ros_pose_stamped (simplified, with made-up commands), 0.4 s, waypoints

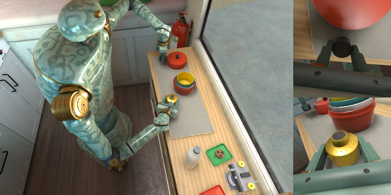R 502 37 37, 29 92 -26, 95 -30 0, 64. L 439 368 61, 1 0 -100, 8 -100 0, 39. Base. Camera 419 -558 901, -6 57 -82, 100 7 -3
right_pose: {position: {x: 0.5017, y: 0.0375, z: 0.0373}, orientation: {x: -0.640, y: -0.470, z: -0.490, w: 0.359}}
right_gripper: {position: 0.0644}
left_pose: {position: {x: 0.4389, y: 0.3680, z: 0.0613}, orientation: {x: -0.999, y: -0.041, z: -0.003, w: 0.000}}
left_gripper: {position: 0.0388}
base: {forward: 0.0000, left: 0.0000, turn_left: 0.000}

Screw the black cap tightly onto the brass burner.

right_pose: {position: {x: 0.5013, y: 0.0373, z: 0.0368}, orientation: {x: -0.640, y: -0.471, z: -0.490, w: 0.360}}
right_gripper: {position: 0.0545}
left_pose: {position: {x: 0.4680, y: 0.2254, z: 0.1158}, orientation: {x: -0.967, y: -0.256, z: -0.001, w: 0.000}}
left_gripper: {position: 0.0290}
base: {forward: -0.0001, left: 0.0001, turn_left: 0.000}
